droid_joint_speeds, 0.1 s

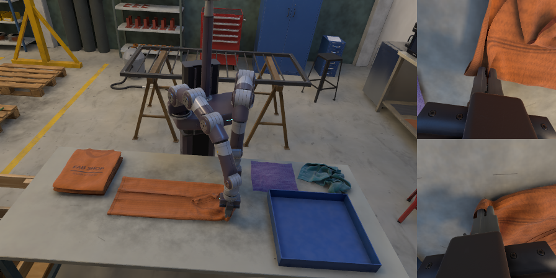R joints -11 72 23 48 -1 37 36, 548 -94 862, 0 -2 -100, -40 -92 2, 2. L joints -31 52 37 85 14 6 -7, 361 5 860, -1 -3 -100, -41 -91 3, 6. Torso joints 860. Base. Camera 1328 -551 1952, -75 32 -58, 36 93 5

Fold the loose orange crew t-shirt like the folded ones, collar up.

[0.28, -0.78, 0.38, 0.66, 0.24, -0.38, -0.48, 1.00, -0.38, -0.22, -0.32, 0.38, -0.57, 0.16, 0.94, 0.93, 0.000, 0.000, 0.000, 0.00]
